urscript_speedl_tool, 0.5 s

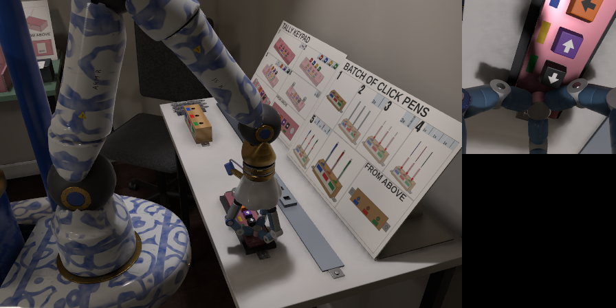R 45 570 629, 0 100 0, 99 0 13, 14, tips 0 -15 131, 14 7 131, -13 7 130. Camera 596, -1 52 86, 100 2 0

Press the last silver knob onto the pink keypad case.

speedl(in_tool([0.000, -0.001, 0.009, -0.01, 0.00, 0.00]), a=5)
rq_move(255)
set_thumb([0.000, 0.000, 0.000])
set_index([-0.002, 0.001, -0.002])
set_middle([0.000, 0.000, 0.000])
